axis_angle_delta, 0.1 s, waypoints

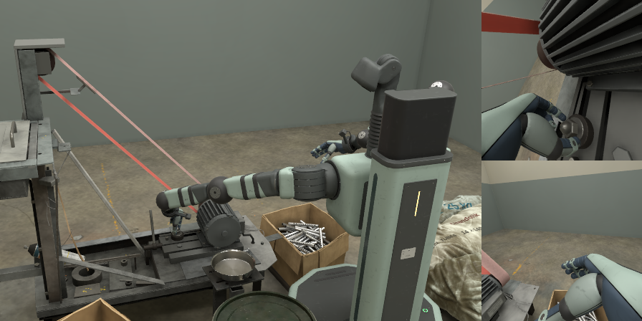R 453 -18 344, 7 76 -65, 99 -10 -1, 81, tips 13 -10 103, 18 89 104, 3 90 105, -11 90 102. L 536 519 64, 2 4 -100, -87 50 0, 19, tips 12 -18 104, 12 -62 105, 5 -37 62, -9 -33 55. Camera -1194 868 1130, 87 -30 -40, -32 -95 3

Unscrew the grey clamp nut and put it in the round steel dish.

right position: 0.0 -0.1 0.0; rotation: 0.93 -0.38 -0.03 0.1
left position: 0.0 -0.1 0.1; rotation: -0.50 -0.17 0.85 0.1; gripper: 1.9; thumb: 0.0 0.0 0.0; index: 0.1 0.0 0.0; middle: 0.0 0.0 0.0; ring: 0.0 0.0 0.0
